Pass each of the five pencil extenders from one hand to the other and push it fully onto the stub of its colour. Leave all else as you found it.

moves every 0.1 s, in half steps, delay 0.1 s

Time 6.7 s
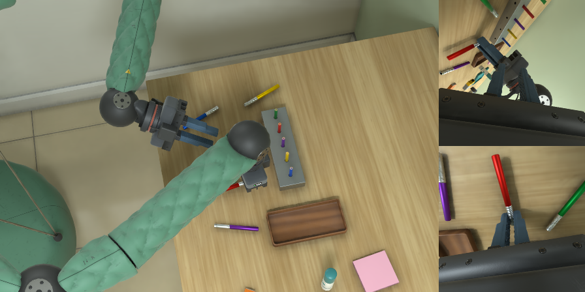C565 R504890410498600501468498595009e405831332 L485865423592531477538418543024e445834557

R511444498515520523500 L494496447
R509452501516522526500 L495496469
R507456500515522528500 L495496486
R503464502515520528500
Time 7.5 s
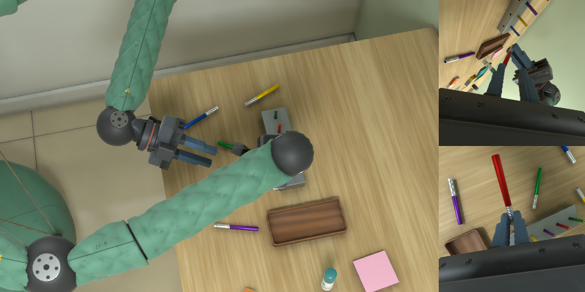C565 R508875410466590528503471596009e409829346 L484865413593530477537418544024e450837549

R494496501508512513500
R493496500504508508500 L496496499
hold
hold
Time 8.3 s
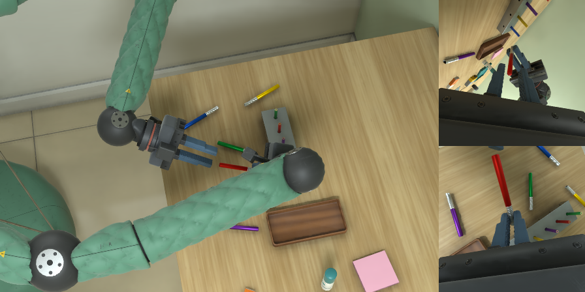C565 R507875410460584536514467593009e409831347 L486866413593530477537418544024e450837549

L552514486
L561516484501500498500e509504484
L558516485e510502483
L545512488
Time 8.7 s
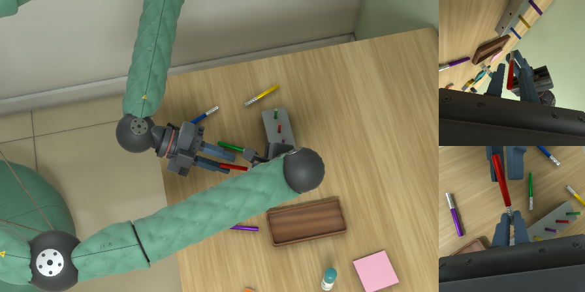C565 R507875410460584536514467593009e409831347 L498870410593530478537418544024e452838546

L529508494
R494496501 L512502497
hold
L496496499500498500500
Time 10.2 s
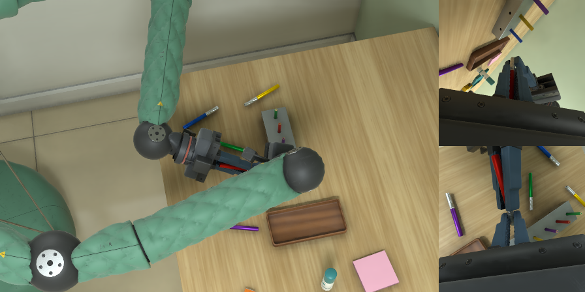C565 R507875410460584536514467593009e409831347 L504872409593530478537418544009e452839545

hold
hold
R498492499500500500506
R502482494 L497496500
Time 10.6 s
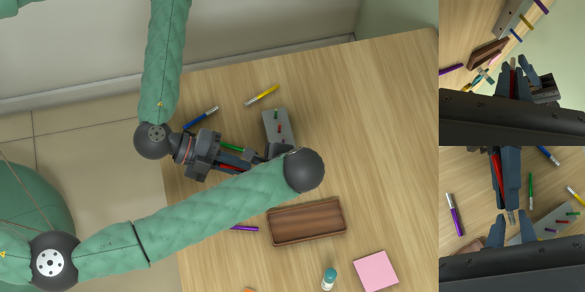C565 R507874410460584536514467593030e409830347 L504872409593530478537418544009e452839545

R504468481498500496500 L499496504499502504500
R501458464491502491500 L505494511501502513500
R492462450486502485500 L512494521502502521500
R477478439481502479500 L519494528502502531500
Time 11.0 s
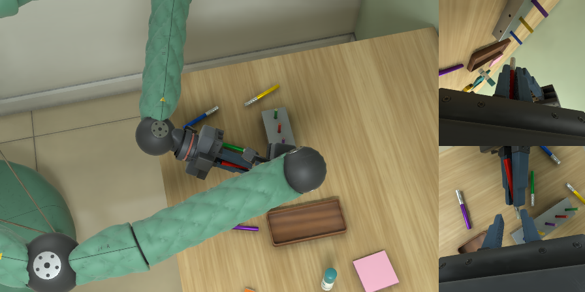C565 R508868403465588532513471595030e408826340 L505872411590538477544421543009e451836548

R466498438477500474500 L521492532501502536500
R455518443475500472500 L520492534502504538500
R446540449477502474500 L519492536502504538500
R438560453476502475500 L519490538502504538500
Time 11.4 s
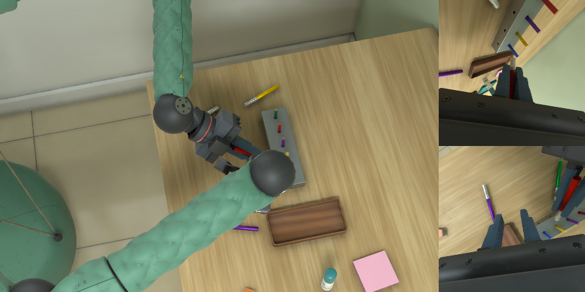C565 R500872391484598515510486599030e400827317 L510871418576560476564435541009e447829555

R436570462478502476500e461534430 L519490536500504537500
R439572468481500479500e465538445 L519490536500502537500e495474511
R454556479488500486500 L517492534503502537500
R473530490493500493500 L517490534503504537500
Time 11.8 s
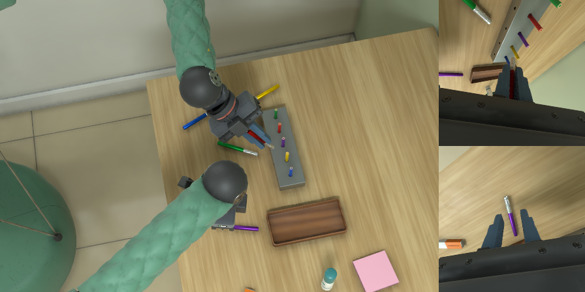C565 R488886385499600502509499600030e391832302 L514870426557579476580454539009e445823559

R488510496 L517490534502504538500
L516490536502504538500
L517488534500504537500
L517486534502504538500
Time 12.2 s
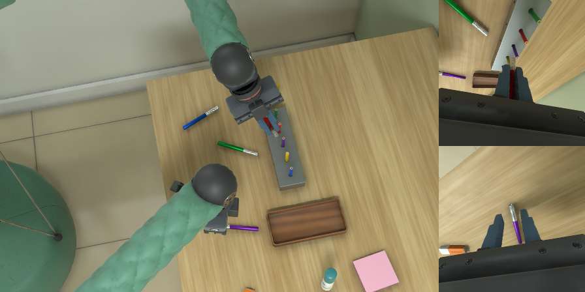C565 R487888384500600500509500600030e390833301 L519868434532591475591478535009e445820560

L512490531503502534500
L512494528502502531500
L508498523501502523500
L503502512501502513500
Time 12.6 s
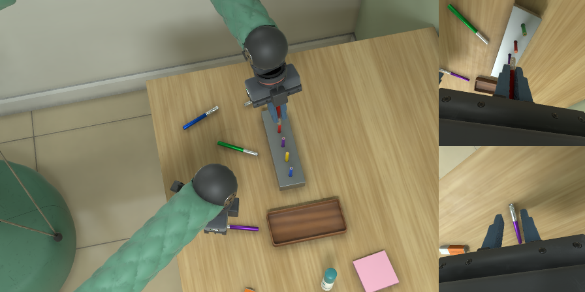C565 R487888384500600500509500600030e390833301 L522868439511597476594498534009e446820558

L499504504
hold
hold
hold
L497500500
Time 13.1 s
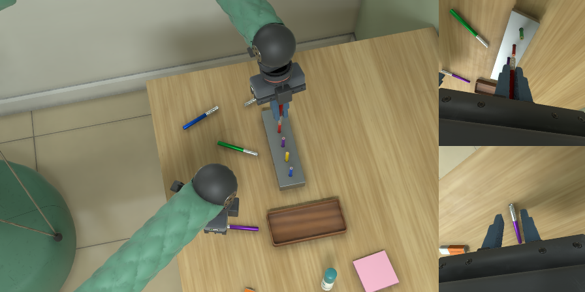C565 R487888384500600500509500600030e390833301 L522869440509597476594500533009e446820558

L497504500
L497506500
L498506499
L498506499
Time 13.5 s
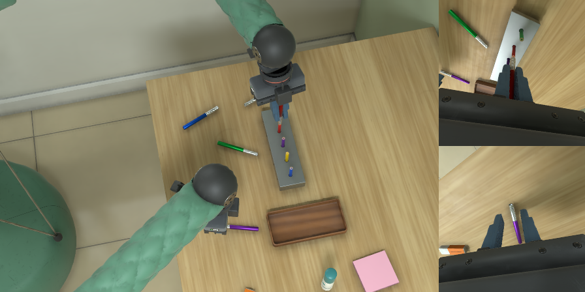C565 R487888384500600500509500600030e390833301 L522870440509597476594500533009e446821558

L497506500
L497506500
L497506500
L497508500
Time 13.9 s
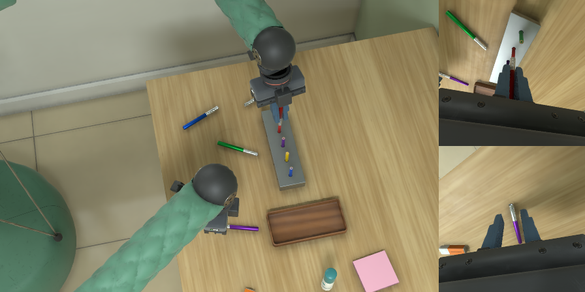C565 R487888384500600500509500600030e390833301 L522872440509597476594500533009e446821558

L498508499
L498506499e509504487
L497508500e508504489
L497510500e508506489
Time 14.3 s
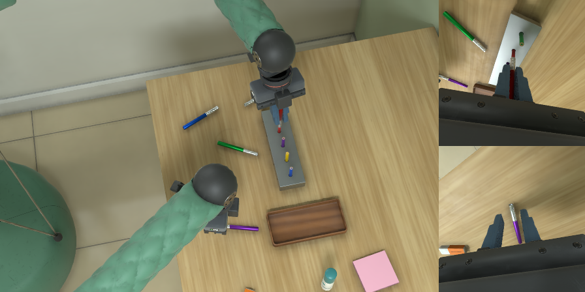C565 R487888384500600500509500600030e391833301 L522874440509597476594500533009e446821558

L497512500e508508489
L497510500
L497512500
L497514500
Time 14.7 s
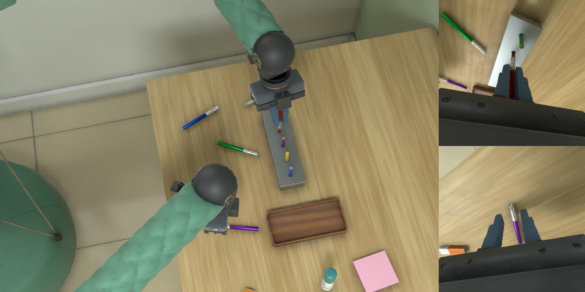C565 R487888384500600500509500600030e391833301 L522876440509597476594499533009e446822558

L498518499
L498516499
L497514500
L497518500
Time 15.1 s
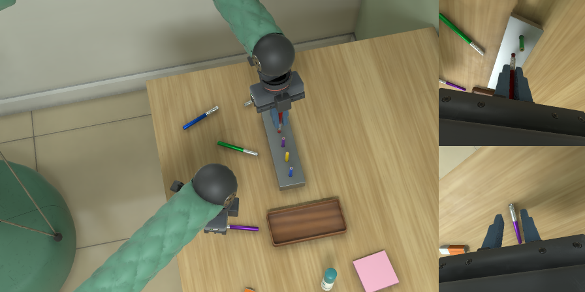C565 R487888384500600500509500600030e391833301 L522878440509597476594499533009e446822558

hold
L498498499500500500500
L498498499502500501500
hold
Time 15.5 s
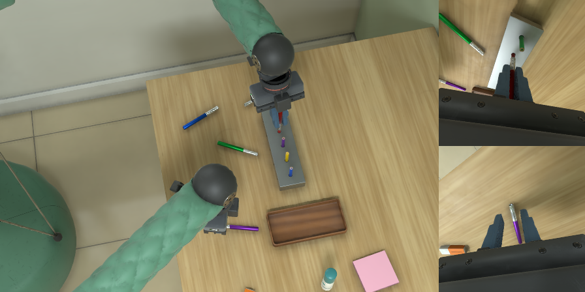C565 R487888384500600500509500600030e391833302 L522878440509597476594500533009e446822558

hold
hold
hold
hold
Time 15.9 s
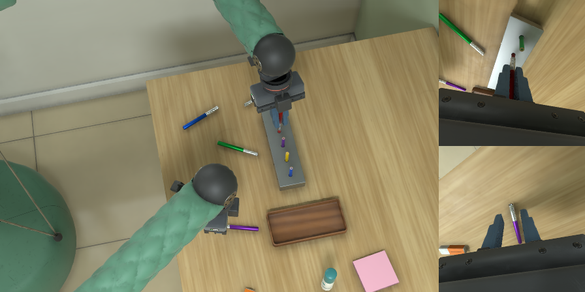C565 R487888384500600500509500600030e391833301 L522878440509597476594500533009e446822558

R498502499
R497510500 L497496500
R497520500
R497526500 L497494500
R497526500
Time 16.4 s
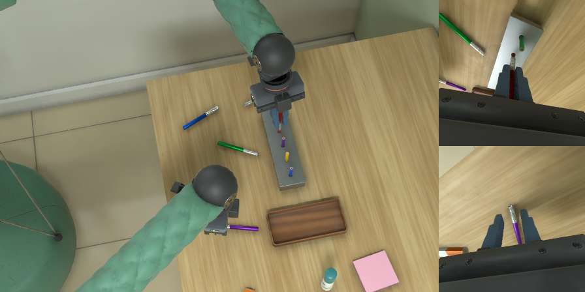C565 R487891384500600500509500600030e390835302 L522878440509597476594500533009e446822558

R497520500
R496510499 L497496500
hold
R498498499
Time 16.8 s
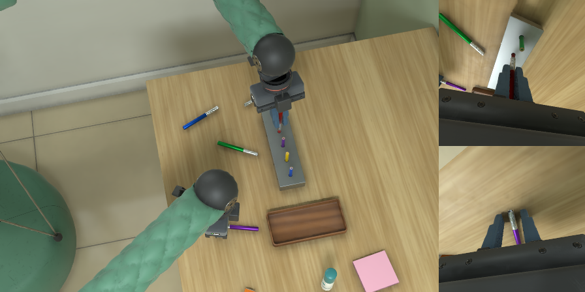C565 R487895385500600500509500600030e390837302 L522878440509597476594500533009e446822558

R498498499500500500470 L497496500500500500511
hold
hold
L497496498
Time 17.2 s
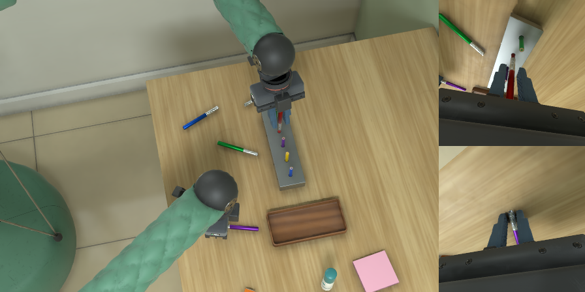C565 R487895384500600500509500600009e390837302 L522878441509597476594500533020e446822558

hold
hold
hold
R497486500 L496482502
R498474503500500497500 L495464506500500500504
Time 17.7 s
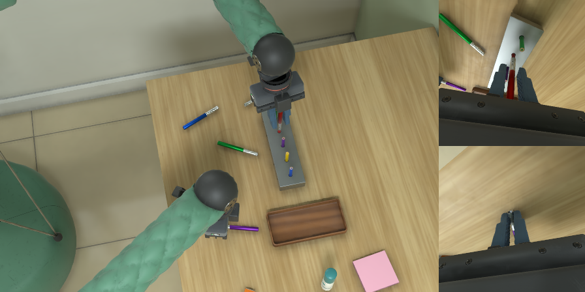C565 R487895384500600500509500600009e390836302 L522878440509597476594500533020e446822558

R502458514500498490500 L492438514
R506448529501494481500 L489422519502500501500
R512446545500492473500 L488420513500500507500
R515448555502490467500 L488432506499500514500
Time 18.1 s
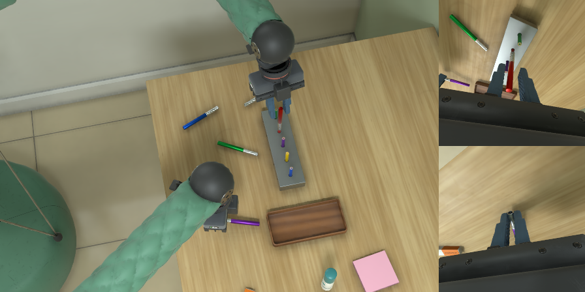C565 R488887389509600500507499600010e391832301 L521865443508597476594500533024e445819560

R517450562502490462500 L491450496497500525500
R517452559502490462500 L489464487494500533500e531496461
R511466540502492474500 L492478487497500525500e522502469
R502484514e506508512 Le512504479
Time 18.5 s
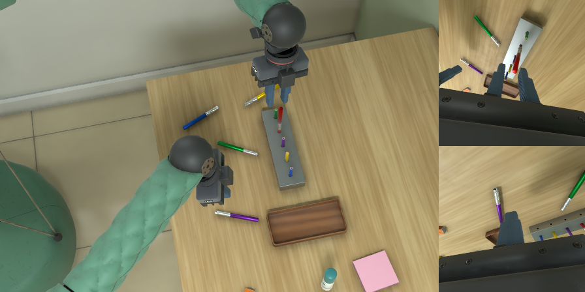C565 R492877401534594503498498600000e392828302 L519856442489596474592520533024e448818556

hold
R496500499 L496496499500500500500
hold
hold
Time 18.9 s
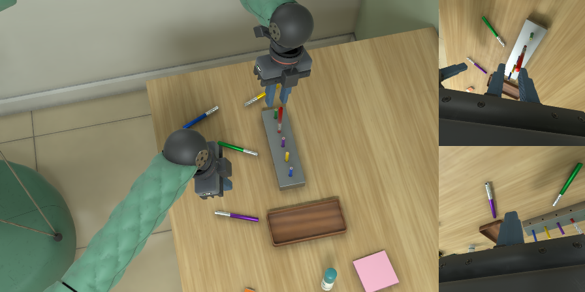C565 R492877402535594503498498600000e392829302 L519855442488596474592520533024e448817556

R497498498500500500530 L497496498
R495502494501502506500 L491494491501500506500
R491508489501506513500 L487492481501500513500
R488520479499512522500 L479490465500498524500
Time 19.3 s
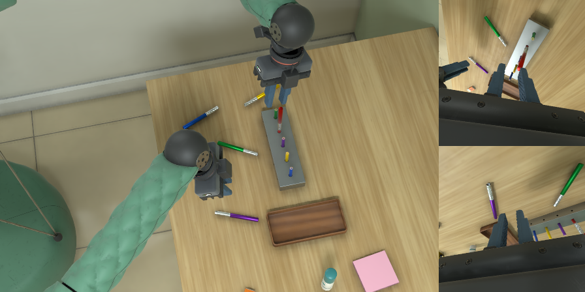C565 R492878400531595502500497600030e392829303 L518855440484595474591524533024e450818554

R483528473500516527500 L473490451500498534500
R481534469501520533500 L468488445500498537500
R481532469501520533500 L468486442500498537500
R483524476500514527500 L468484445499498539500
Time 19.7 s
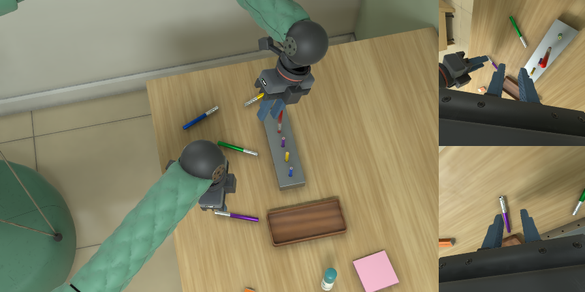C565 R488885394510600500514498599030e393832305 L512853430461588474581547535024e456820543

R487516483500510520500 L468484445501498540500e535516431
R493506490499506512500 L467484447502498538500e532512435
R496500495 L470484449500498534500
L478488459499498529500
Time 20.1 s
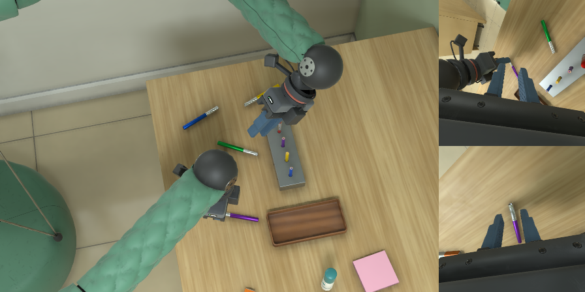C565 R487888392500600500519500598030e393834306 L506851417437573473563568536024e462822532

L484488474499498519500
L489494485500498510500
hold
L497496498
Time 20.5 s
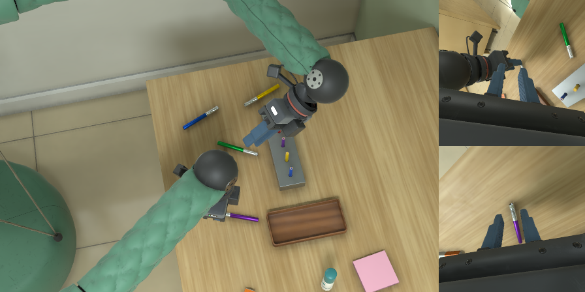C565 R487888392500600500519500598030e393834306 L504850415432568473558572537024e463824529

L497496500500500500500
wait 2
L498496499
hold
R497502500
R497510500 L496496499
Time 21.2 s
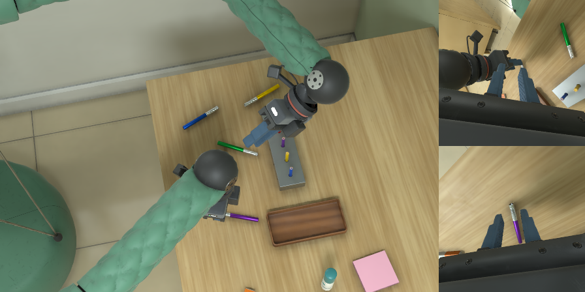C565 R487888392500600500519500598030e393834306 L504850415432568473558573537024e463824529

R497522500
R497530500
R497528500
R497518500
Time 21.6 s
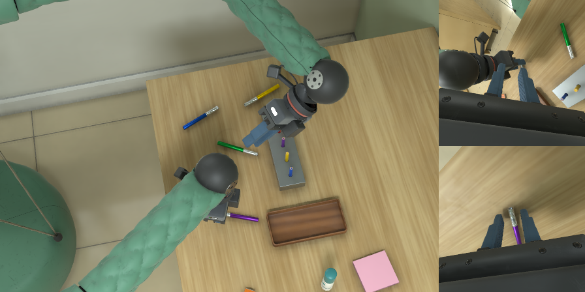C565 R487894392500600500519500598030e393837307 L504850415432568473558573537024e463824529

R496506499
hold
hold
R498496499500500500470
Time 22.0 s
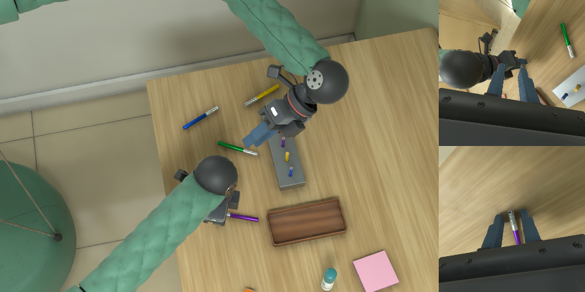C565 R487895392500600500519500598030e393837307 L504850415432568473558573537024e463824529

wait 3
R497496500
hold
hold
R497486500 L497496488
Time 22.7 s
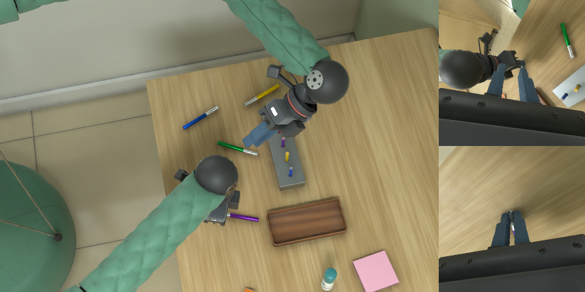C565 R487895392500600500519500598009e393837307 L504850415432568473558573537024e463824529

R497472500500500497500 L496496475
R498460503500498490500 L493496468
R496454509501494481500 L494496471
R497452515501490471500 L496496482
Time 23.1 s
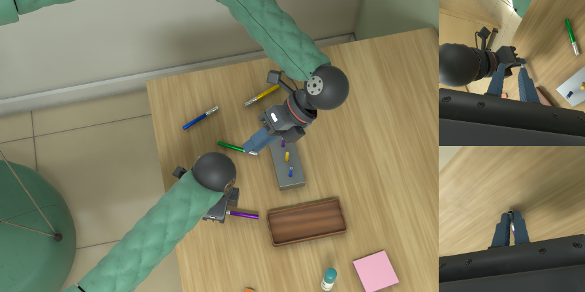C565 R487889393507600500517499599009e392834304 L504850409432568473558573537024e465824525

R498452520500488466500
R496454522500486463500
R496456522500486463500
R496456519500488463500e487506483 L496496499
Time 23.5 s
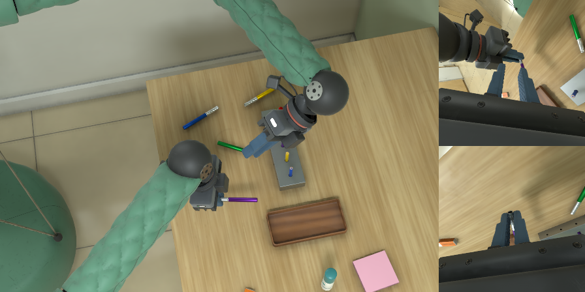C565 R487879398532595501507496600009e390830299 L504850409432568473558573537024e465824524

R496454519501488461500e487506483
R495456521502488462500
R495458521501488464500
R497466515500490473500
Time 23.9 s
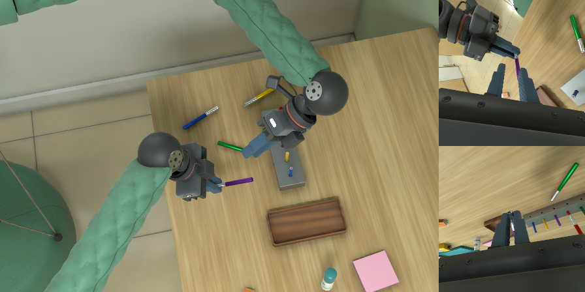C565 R486872401553584505498495600009e386829294 L503850408432568473558573537024e465824524

R496476512500492483500
R496486505500496490500
R497492500
R497494500
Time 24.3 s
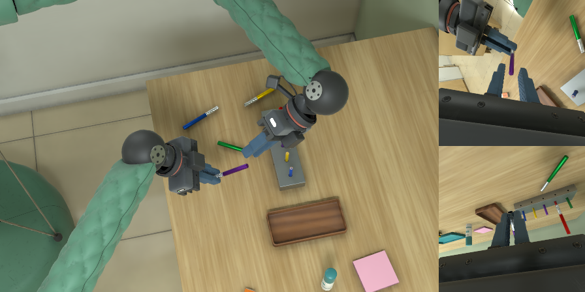C565 R486868403563578507493496600009e385829292 L504850409432568473558573537024e465824524

hold
hold
hold
L489504495
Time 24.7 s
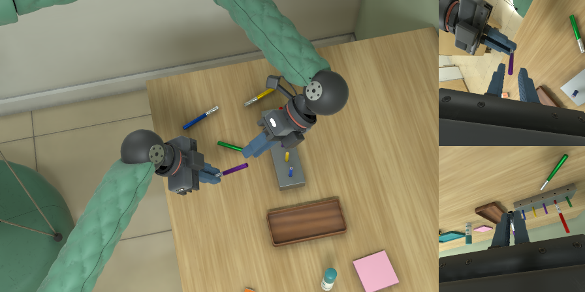C565 R486868404563578507493496600009e385829292 L504850409432568473558573537024e465824524

L480514490
L465528487
L456538483
L452544480
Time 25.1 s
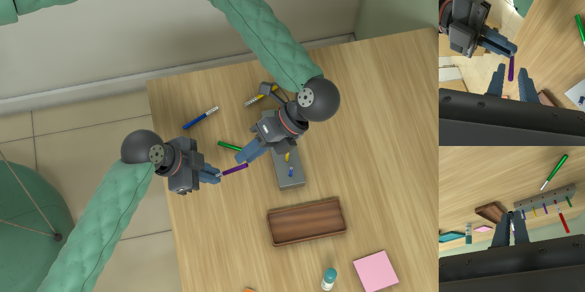C565 R486868404563578507493496600009e385829292 L498856406432568473558573537024e464827526

L452542480
L462532485499500502500
L472522487
L485508494
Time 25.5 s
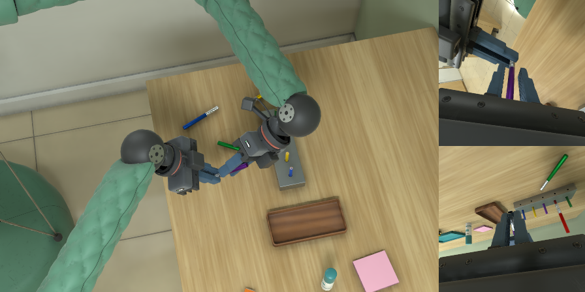C565 R486868404563578507493496600009e385829292 L490864403431567473557573537024e463831527

hold
hold
L498498499500500500476
hold
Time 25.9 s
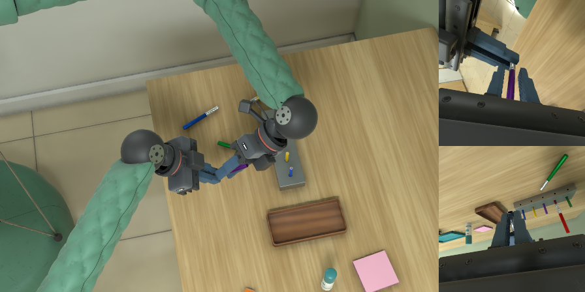C565 R486868404563578507493496600009e385829292 L489864403431567473557573537009e463831527

hold
L496496499
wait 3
R498498499500500500515
hold
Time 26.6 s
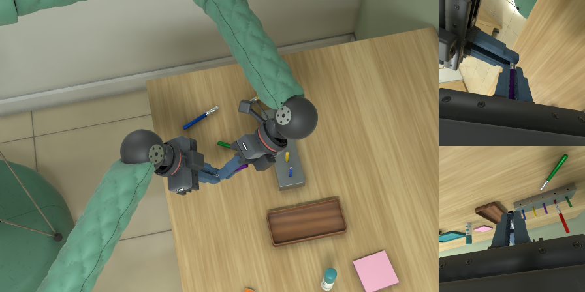C565 R486868404563577507493496600009e385829292 L489864403431567472557573537009e463831527

hold
hold
R493492500
R488484499
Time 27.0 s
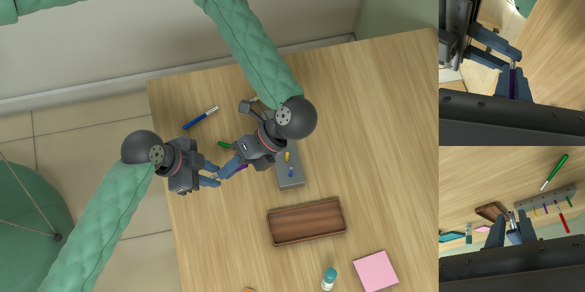C565 R486867403563578507493496600024e385829292 L489864403431567473557573537009e463831527

R482474497 L502496504501502496500e505494489
R480466498 L510498510500502490500
R489450502504498498500 L520498520501500481500
R506426509508496496500 L532500531502500474500
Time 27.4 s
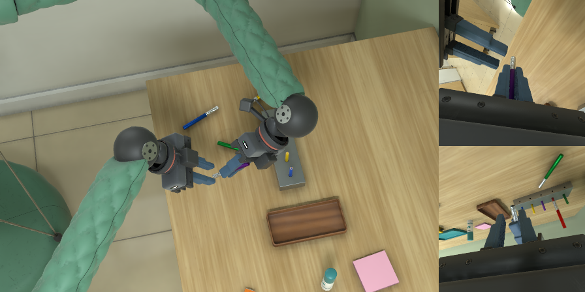C565 R483861403563577508493495600024e384825291 L492865405436572473563569536009e462829529

R521406515514494495500 L540498536501502468500
R530396519517492493500e511484513 L542500538500502466500
R535402520519490491500e511496515 L542500538501502464500
R536416521519490491500 L545500537501502464500
